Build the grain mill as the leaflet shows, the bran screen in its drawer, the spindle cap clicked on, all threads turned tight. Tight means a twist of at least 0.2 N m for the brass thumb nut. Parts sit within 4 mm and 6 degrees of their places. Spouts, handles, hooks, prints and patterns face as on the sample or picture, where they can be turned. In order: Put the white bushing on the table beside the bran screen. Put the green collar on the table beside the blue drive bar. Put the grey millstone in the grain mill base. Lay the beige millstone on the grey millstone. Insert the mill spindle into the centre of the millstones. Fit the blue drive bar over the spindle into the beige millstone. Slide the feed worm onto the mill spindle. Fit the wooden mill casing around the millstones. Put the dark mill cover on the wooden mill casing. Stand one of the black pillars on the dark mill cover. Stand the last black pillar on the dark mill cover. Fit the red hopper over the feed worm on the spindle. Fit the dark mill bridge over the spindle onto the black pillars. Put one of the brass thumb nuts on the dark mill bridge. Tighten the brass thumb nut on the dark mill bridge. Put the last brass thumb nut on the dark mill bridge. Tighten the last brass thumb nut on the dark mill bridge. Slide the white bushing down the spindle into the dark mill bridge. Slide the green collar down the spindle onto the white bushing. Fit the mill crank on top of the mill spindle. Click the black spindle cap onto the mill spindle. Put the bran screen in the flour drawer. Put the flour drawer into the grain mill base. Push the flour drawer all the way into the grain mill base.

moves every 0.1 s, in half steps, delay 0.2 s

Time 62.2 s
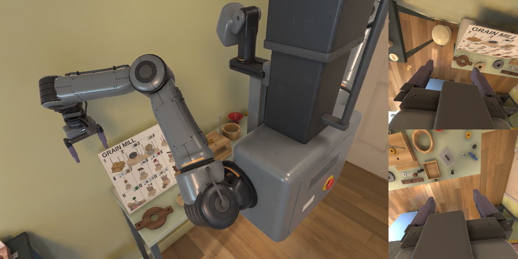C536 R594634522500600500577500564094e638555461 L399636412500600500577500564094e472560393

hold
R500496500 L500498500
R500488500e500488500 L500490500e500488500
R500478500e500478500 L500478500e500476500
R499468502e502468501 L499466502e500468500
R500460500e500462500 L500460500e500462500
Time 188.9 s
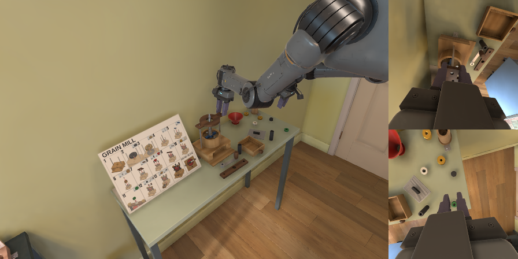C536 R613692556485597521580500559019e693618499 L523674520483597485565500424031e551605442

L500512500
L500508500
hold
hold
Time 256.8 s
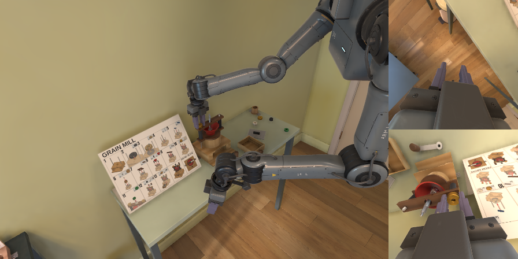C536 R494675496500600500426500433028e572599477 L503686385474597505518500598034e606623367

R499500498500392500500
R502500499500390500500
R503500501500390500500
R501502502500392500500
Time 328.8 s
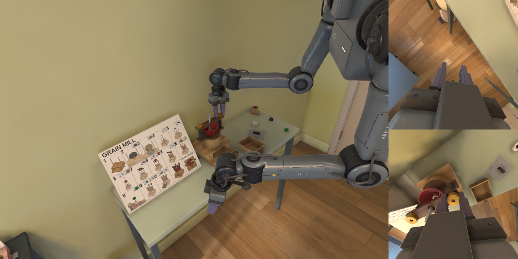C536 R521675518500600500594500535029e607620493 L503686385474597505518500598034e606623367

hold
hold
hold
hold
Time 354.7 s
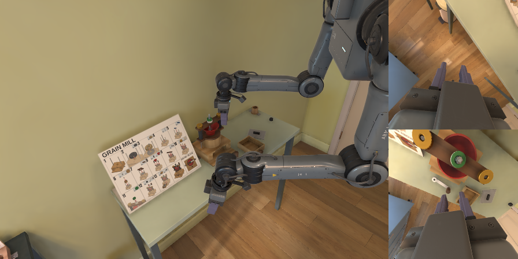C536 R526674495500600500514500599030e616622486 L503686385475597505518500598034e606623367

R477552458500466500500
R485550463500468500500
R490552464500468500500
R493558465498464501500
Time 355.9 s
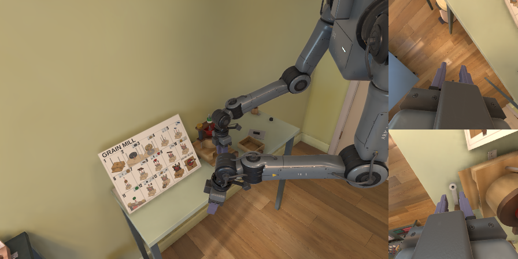C536 R520707474500600500448500586030e600617491 L503686385474597505518500598034e606623367

hold
hold
R500514500
R501530502
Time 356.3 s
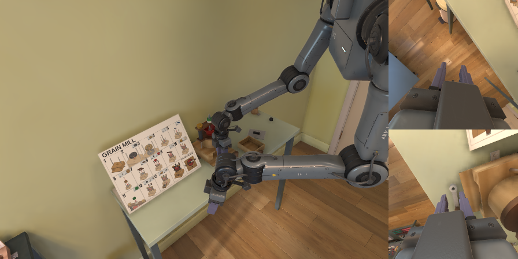C536 R520708474500600500448500586030e600617491 L503686385474597505518500598034e606623367

R501536502
R500538500
R499542498
R499540498
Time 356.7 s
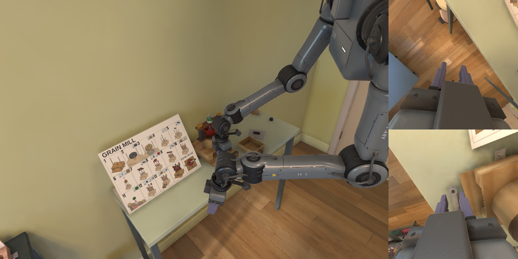C536 R520716474500600500448500586030e596616490 L503686385474597505518500598034e606623367

R500534500
R500528500
R501516502
hold
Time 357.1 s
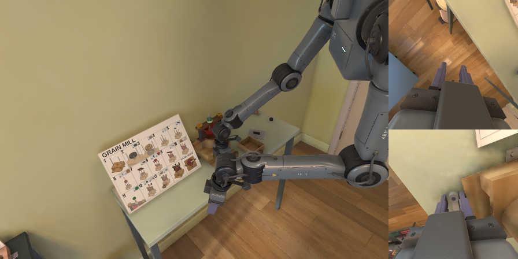C536 R520724474500600500448500586030e589612487 L503686385474597505518500598034e606623367

hold
R500500500500500500483
hold
hold
hold
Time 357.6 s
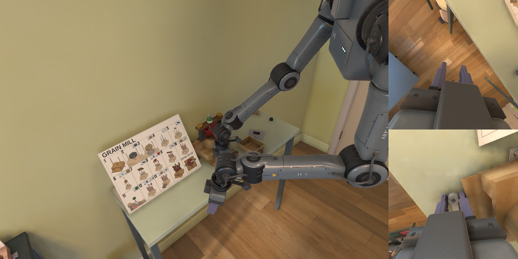C536 R520724474500600500448500586030e588612487 L503686385474597505518500598034e606623367

hold
hold
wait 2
R499484498
R499464498
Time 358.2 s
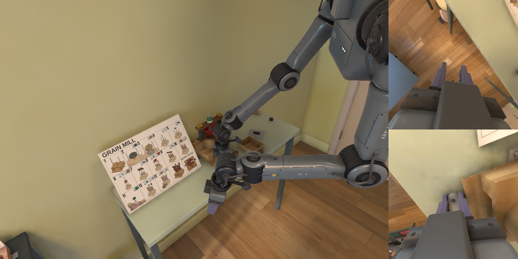C536 R520724474500600500448500586024e588612487 L503686385474597505518500598034e606623367

R499446498501500502500
R499432498505498504500
R494414494512496510500
R492400489519494515500
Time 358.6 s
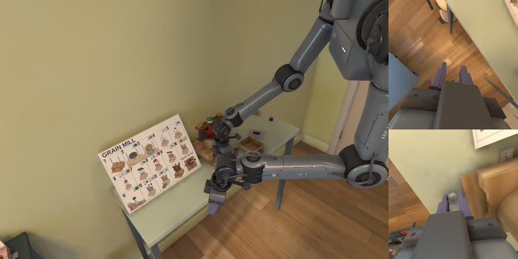C536 R520715473499600501448499586024e598617491 L503686385475597505518500598034e606623367

R490394494523494517500
R489394506522494515500
R488398524515494510500
R489402542506496503500
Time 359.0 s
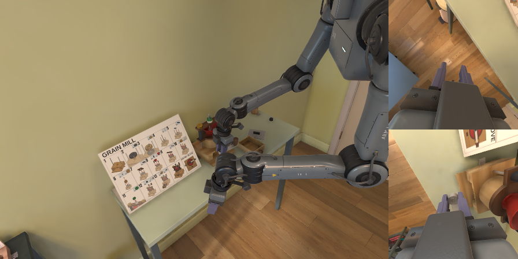C536 R518693472487598515446481582024e607619499 L503686385475597505518500598034e606623367

R489410560502496499500
R488420567
R488436566502498499500
R485452560500498496500
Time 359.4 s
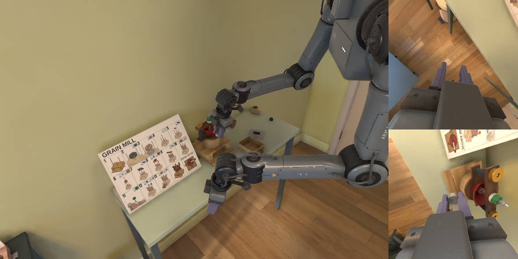C536 R516672483484597518443476579024e610620500 L503686385475597505518500598034e606623367

R479468559491496491500
R477480558483494484500
R475488559481494481500
R475494554482494483500
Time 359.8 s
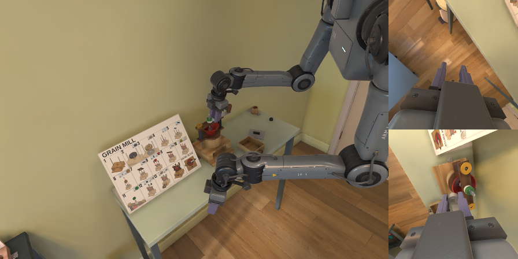C536 R512662496488598513440483578024e605619492 L503686385474597505518500598034e606623367

R482504539487496489500
R492512518494498494500
R498510505498498496500
hold
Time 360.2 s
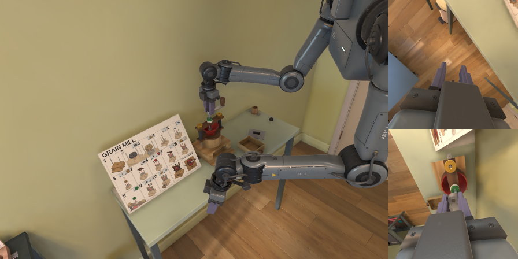C536 R508662506499600501436499577024e595615490 L503686385474597505518500598034e606623367

hold
hold
R500500500
hold
R499504503
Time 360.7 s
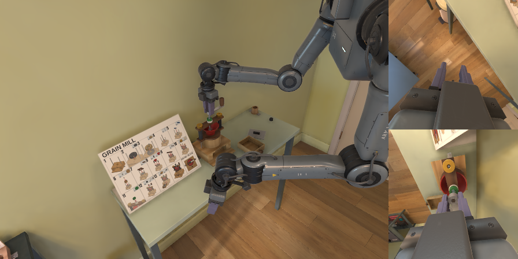C536 R507663507500600500436500577024e594615490 L503686385474597505518500598034e606623367

R501508502500502500500
R501510502
R500510500
R500510500
R500510500
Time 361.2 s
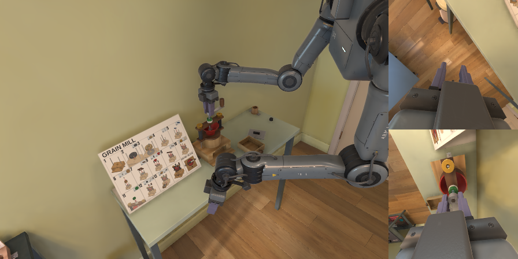C536 R508665507500600500436500577024e595615491 L503686385474597505518500598034e606623367

R500512500
R500512500
R500510500
R500510500
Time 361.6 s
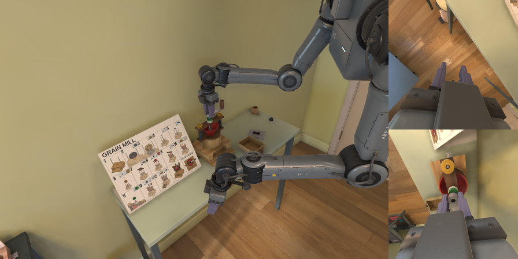C536 R508667507500600500436500577024e595615492 L503686385474597505518500598034e606623367

R500512500
R500510500
hold
R500502500
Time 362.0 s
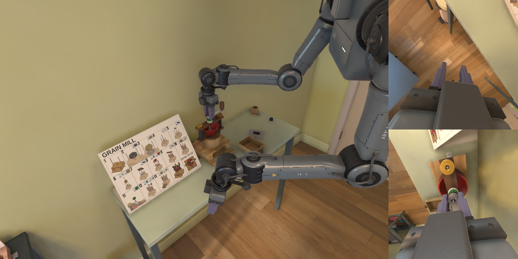C536 R508670507500600500436500577024e595615492 L503686385474597505518500598034e606623367

hold
hold
R500500500500500500514
hold
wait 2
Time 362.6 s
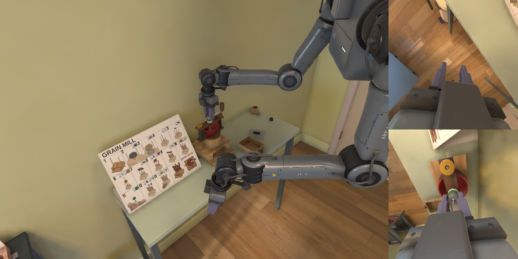C536 R508670507500600500436500577024e595615492 L503686385474597505518500598034e606623367

hold
hold
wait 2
R512492510
R526486518
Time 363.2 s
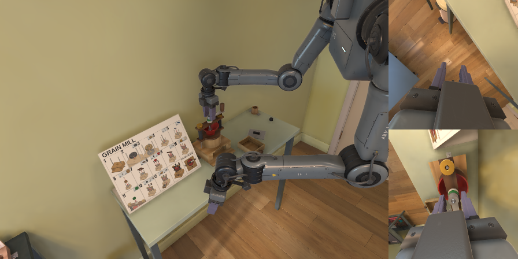C536 R508670507500600500436500577038e595615492 L503686385474597505518500598034e606623367

R543484516
R557486506500500500504
R571490480503498501500
R581496461
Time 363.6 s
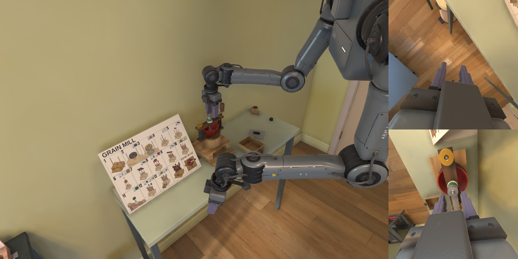C536 R514667510500600500436500577038e602618489 L503686385474597505518500598034e606623367

R590506465501504502500
R595516490500510500500e586512465
R590526524500516500500e572506477
R579532551500522500500
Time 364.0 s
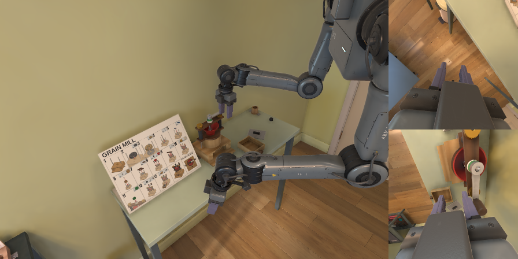C536 R533667504498600501438498578042e621622481 L503686385475597505518500598034e606623367

R573534565500526500500
R571534569500526500500
R573534568500524500500
R573534568500524500500
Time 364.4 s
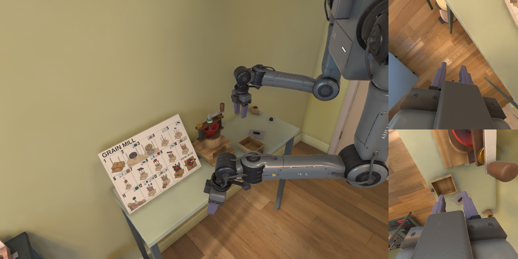C536 R551674515498600502452498588042e633623479 L503686385475597505518500598034e606623367

R571536569500524500500
R568538568500524500500
R569540565500526500500
R567544566500528500500
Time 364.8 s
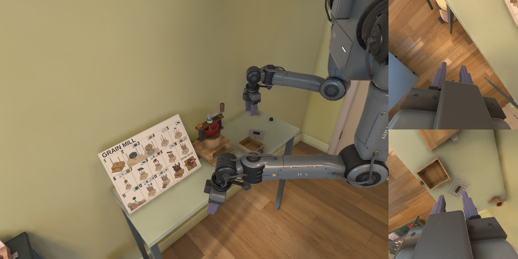C536 R567682530498600501469498595042e639622477 L503686385474597505518500598034e606623367

R565548567500532500500
R564548565499534498500
R564550565499534498500
R562552564500532500500
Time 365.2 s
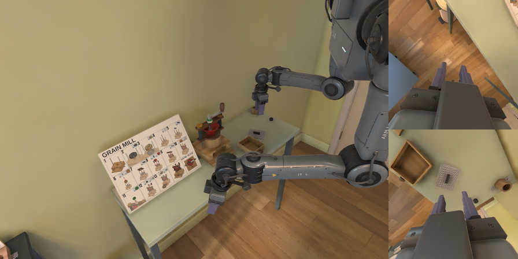C536 R582692545499600501492499600042e640622480 L503686385474597505518500598034e606623367

R562554564502532499500
R562552564501534497500
R557548560500532500500
R548546551500526500500
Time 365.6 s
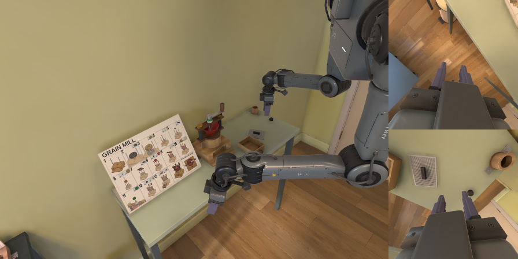C536 R596704559500600500517500598042e640623488 L503686385474597505518500598034e606623367

R533540532500516500500
R516530517500508500500
R505516504
hold
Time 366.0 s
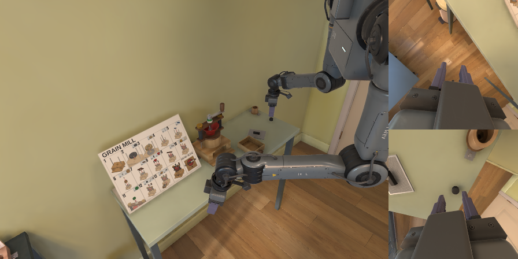C536 R605714569500600500534500594042e639622495 L503686385474597505518500598034e606623367

R500500500
hold
R500502500
R499510498
R499520498
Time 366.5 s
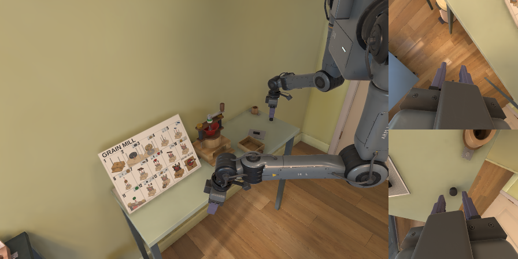C536 R605715569500600500534500594042e639622496 L503686385474597505518500598034e606623367

R500528500
R501532502
R501528502
R500522500
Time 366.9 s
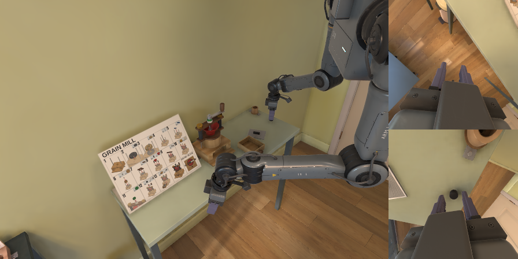C536 R606721569500600500534500594042e639622499 L503686385474597505518500598034e606623367

R500512500
hold
hold
R500500500502500499469
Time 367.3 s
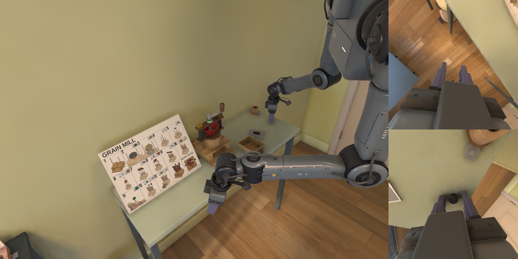C536 R606724569500600500534500594042e638622501 L503686385474597505518500598034e606623367

hold
hold
hold
hold
hold
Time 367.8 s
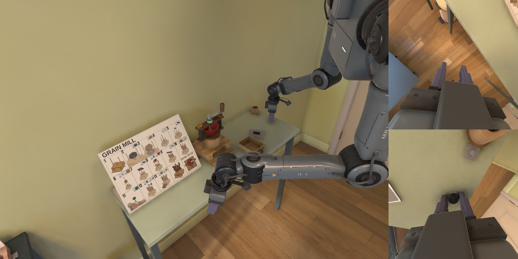C536 R606724569500600501534499594022e638622500 L503686385474597505518500598034e606623367

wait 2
R497482499
R496464497
R489448492
R477440483
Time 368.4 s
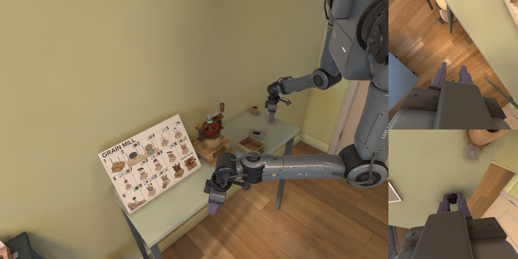C536 R605721569500600501534499594021e639622498 L503686385474597505518500598034e606623367

R454438466501500502500
R435442451
R424448443
R422452440
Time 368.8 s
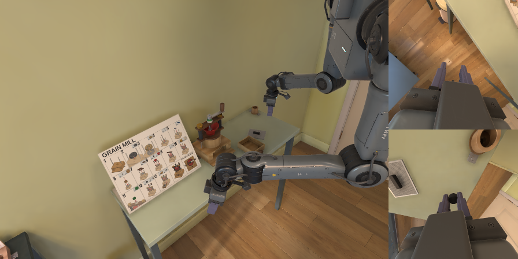C536 R598708564499600501534499594021e639623488 L503686385474597505518500598034e606623367

R423454437
R424456434
R422456435
R423456437
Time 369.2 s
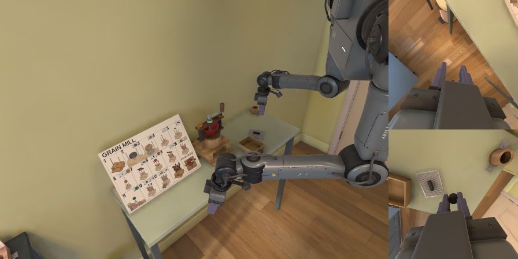C536 R581697550500600501534499594021e638623482 L503686385474597505518500598034e606623367

R424456439
R423456437
R423454437
R423454437
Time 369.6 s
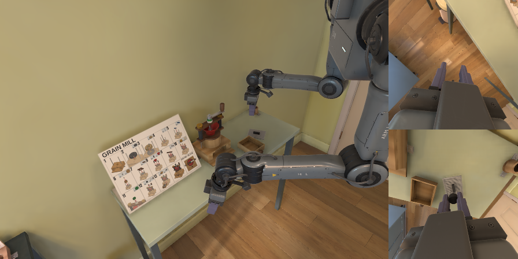C536 R564687536500600502534499594021e637623483 L503686385474597505518500598034e606623367

R423456437
R423456437
R423454437
R423454437
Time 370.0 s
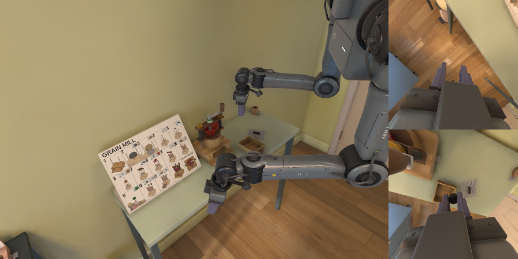C536 R547677522500600502534499594021e629623487 L503686385474597505518500598034e606623367

R423456437
R424456439
R422460449
R422466465
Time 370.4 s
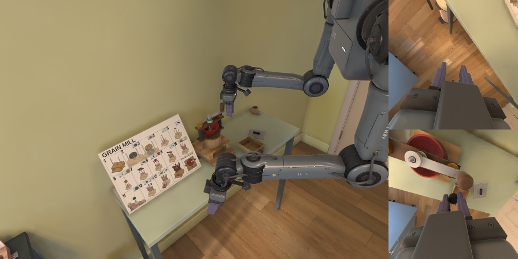C536 R530667508500600502534499594021e616622489 L503686385474597505518500598034e606623367

R424478498498500501500
R433490527
R453504530498500501500
R474514519
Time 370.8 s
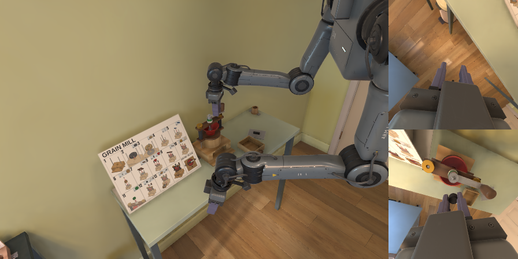C536 R513661503500600501534499594021e600617491 L503686385474597504518500598034e606623367

R490512507500500500500
hold
hold
hold
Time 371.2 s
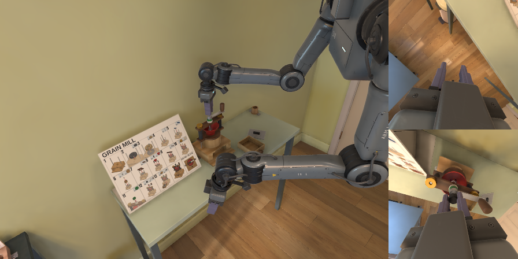C536 R507663507500600500534500594021e597616492 L503686385474597505518500598034e606623367

R500508500
R500516500
R502518499
R502518499
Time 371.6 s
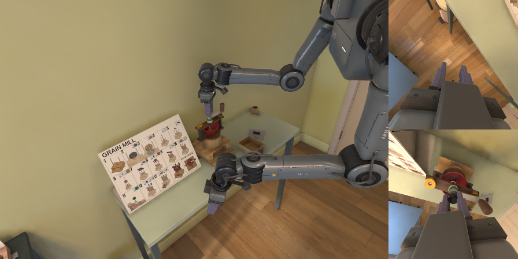C536 R507664507500600500534500594021e597616492 L503686385474597505518500598034e606623367

R502516499
R505518497
R505520497
hold
